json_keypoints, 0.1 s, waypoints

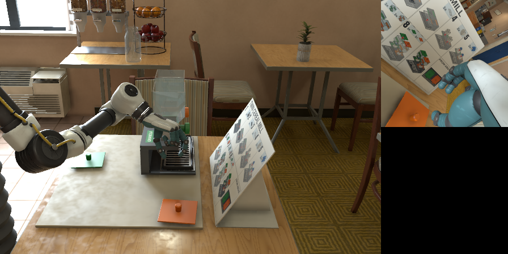R 394 -549 949, -18 -29 -94, 37 -91 21, 38, tips 15 20 124, 24 73 125, 6 73 125, -10 40 66, -22 40 59. Base. Camera -535 -1000 1516, 84 35 -42, 40 -92 2
{"arm": {"points": [416.1, -514.7, 1061.3, 383.5, -523.1, 942.5, 404.8, -575.8, 954.6], "thumb": [14.7, 20.3, 124.0], "index": [24.0, 73.2, 125.0], "middle": [6.1, 73.5, 125.2], "ring": [-9.8, 40.1, 66.1], "little": [-21.5, 39.5, 59.3]}, "base": [0.0, 0.0, 0.000]}

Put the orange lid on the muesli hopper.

{"arm": {"points": [399.6, -532.5, 1038.0, 366.6, -539.2, 919.3, 387.6, -591.9, 930.5], "thumb": [14.8, 20.2, 124.0], "index": [24.0, 73.3, 125.0], "ring": [-9.8, 40.1, 65.9], "little": [-21.3, 39.5, 59.4]}, "base": [0.2, 0.2, 0.000]}
